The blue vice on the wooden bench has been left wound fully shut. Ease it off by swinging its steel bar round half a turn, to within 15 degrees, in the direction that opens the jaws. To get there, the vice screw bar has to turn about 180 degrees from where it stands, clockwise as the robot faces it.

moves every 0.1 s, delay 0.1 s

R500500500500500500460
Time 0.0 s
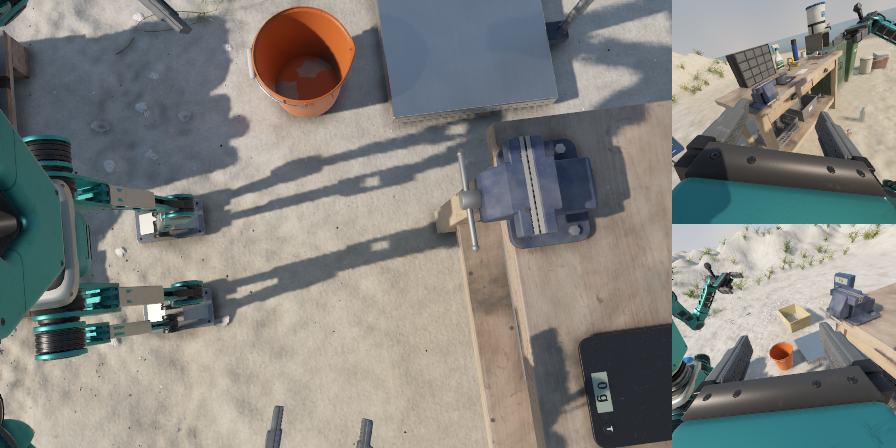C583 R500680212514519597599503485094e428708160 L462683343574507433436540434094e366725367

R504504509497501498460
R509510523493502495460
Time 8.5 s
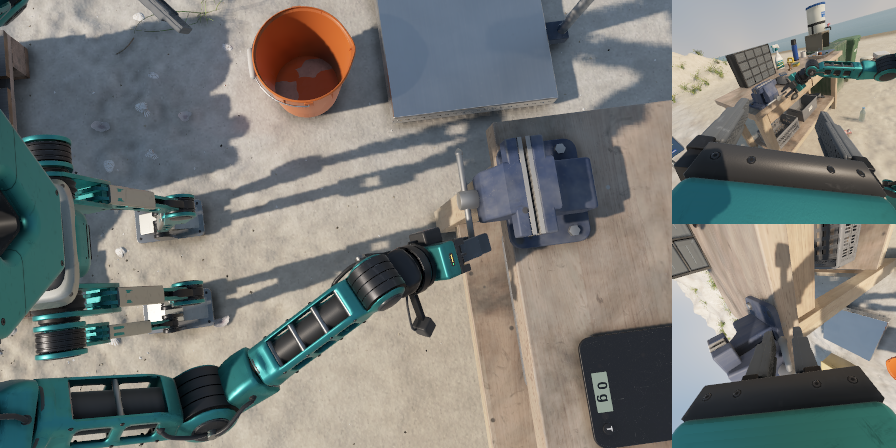C583 R558728266576559528441580493035e457711209 L462683343574507433436540434094e366725367

R480485492500500500540
R470477488500500500540
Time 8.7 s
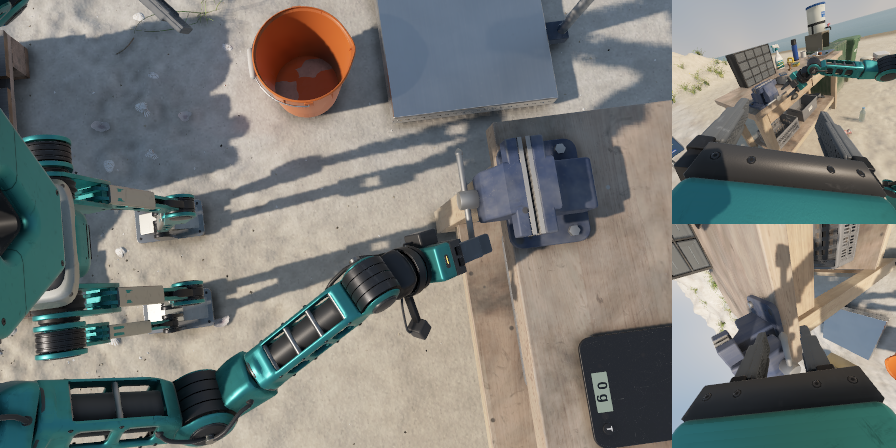C583 R554725265576558528441580493053e456712206 L462683343574507433436540434094e366725367

R464472486500500500540
R466474487500500500532
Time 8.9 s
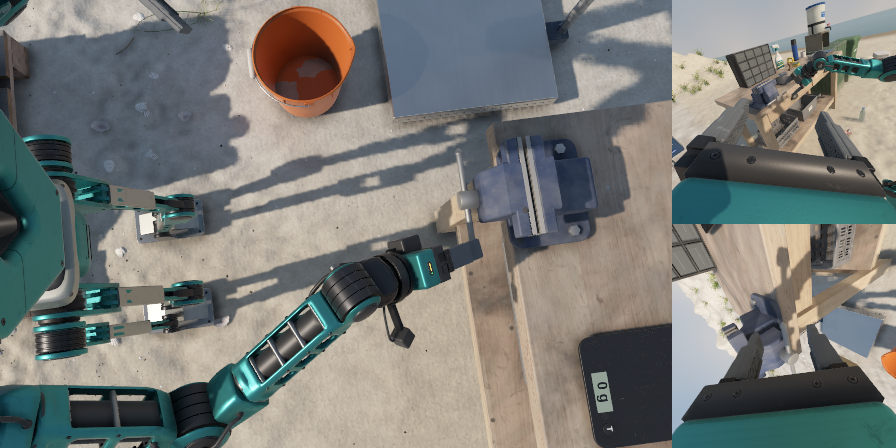C583 R546719262576558528441580493071e453714201 L462683343574507433436540434094e366725367

R472479490
R484488495
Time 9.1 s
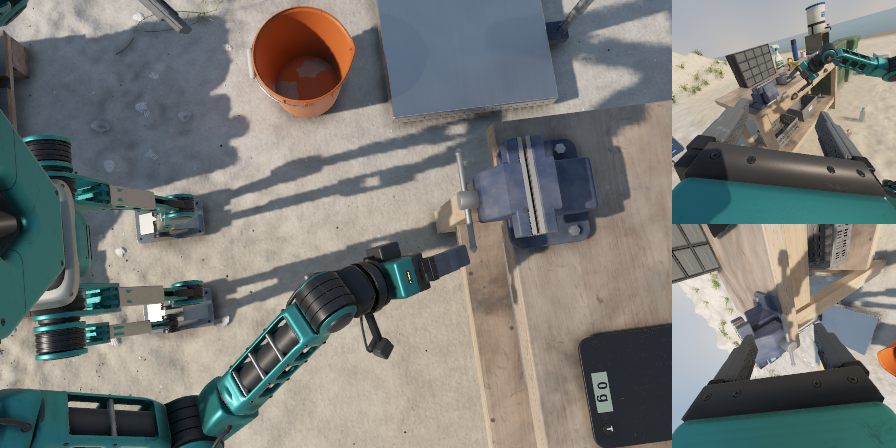C583 R540714259576558528441581493089e451715197 L462683343574507433436540434094e366725367

hold
hold
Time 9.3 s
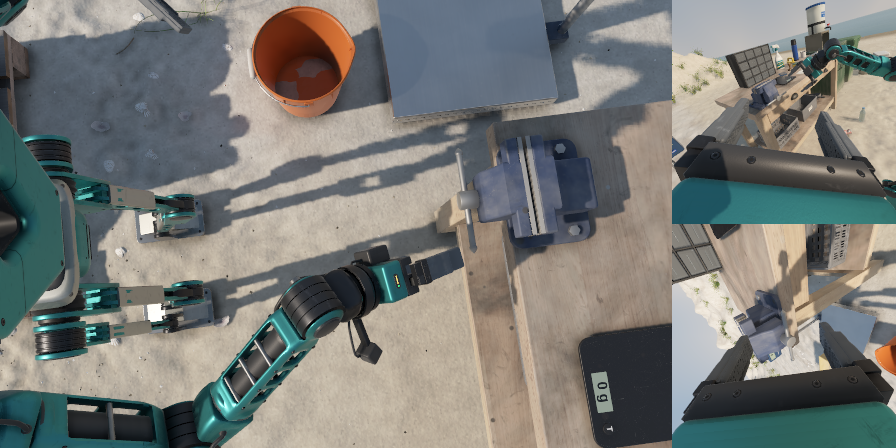C583 R538713259576558528441580493094e451716196 L462683343574507433436540434094e366725367

hold
R500499500
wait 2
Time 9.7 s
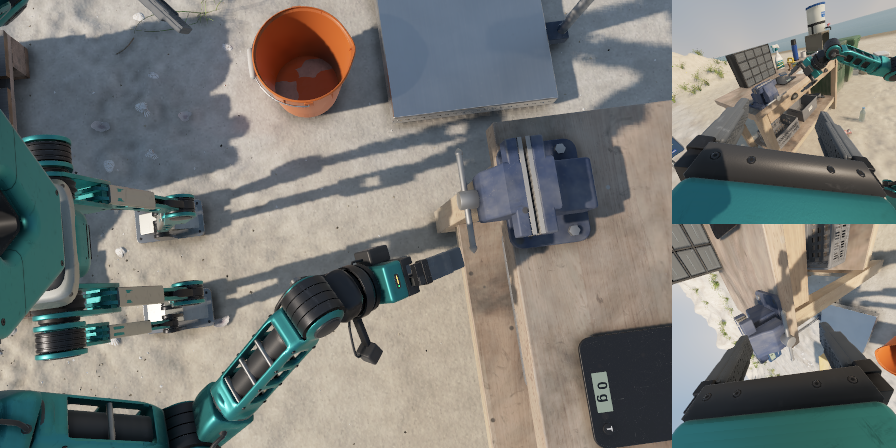C583 R538713259576558528441580493094e451715196 L462683343574507433436540434094e366725367

R501499499
hold
R500500500
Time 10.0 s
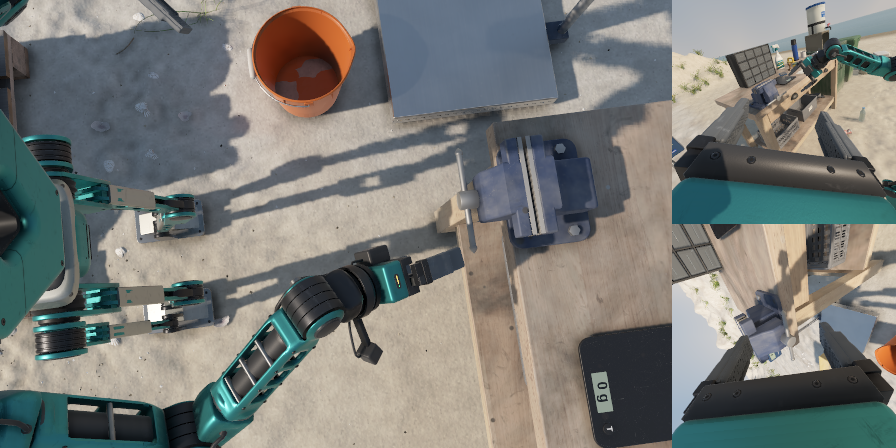C583 R539713259576558528441580493094e451715196 L462683343574507433436540434094e366725367

hold
hold
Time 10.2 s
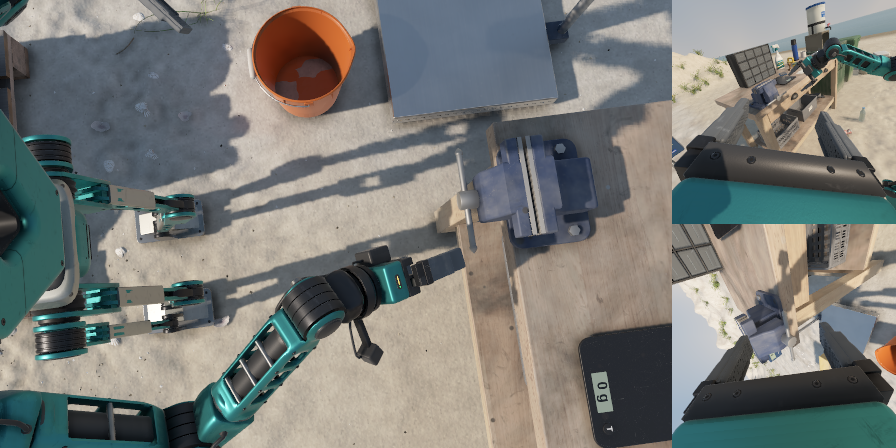C583 R538713259576558528441580493094e451715196 L462683343574507433436540434094e366725367

hold
hold
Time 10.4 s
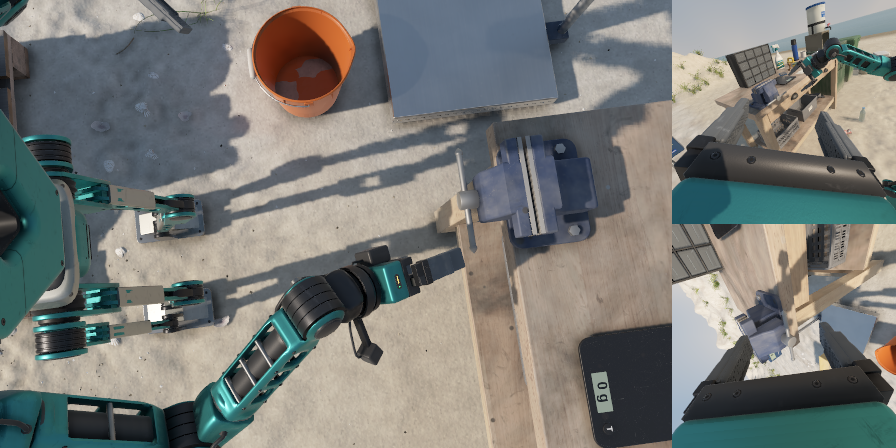C583 R538713259576558528441580493094e451715196 L462683343574507433436540434094e366725367

hold
hold
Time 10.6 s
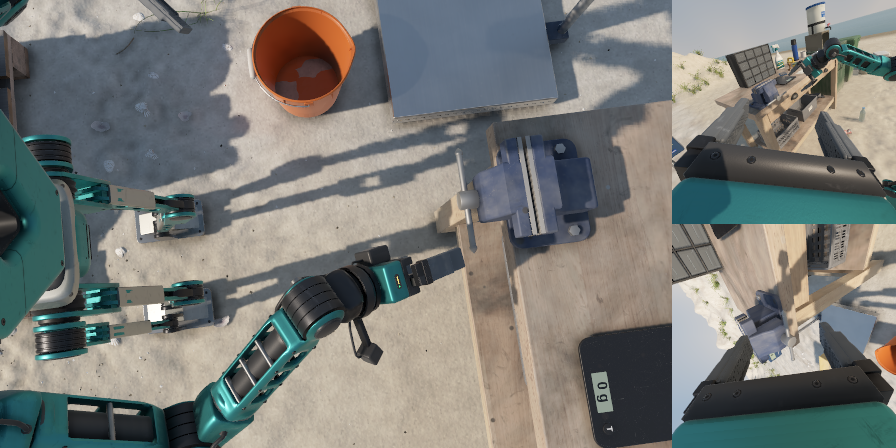C583 R538713259576558528441580493094e451715196 L462683343574507433436540434094e366725367

hold
hold
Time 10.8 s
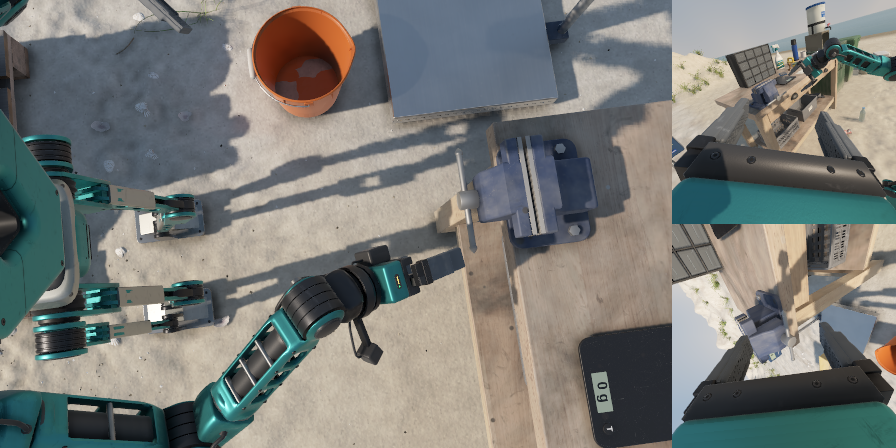C583 R538713259576558528441580493094e451715196 L462683343574507433436540434094e366725367

done
